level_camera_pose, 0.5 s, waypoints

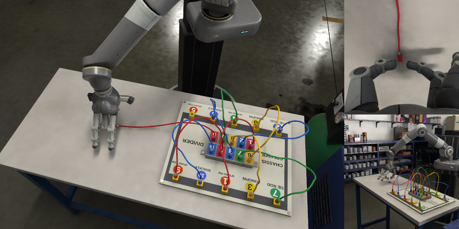R -239 871 564, 0 100 -6, -14 -6 -99, 22, tips 0 -24 158, 30 124 157, 0 22 160, -30 125 157. Base. Camera 919, 0 83 56, 100 0 0
R440718391500600494486494401022t500500500i500500500m500500500r500500500 B500500500

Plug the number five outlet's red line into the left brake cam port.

R440728392500600494498494400022
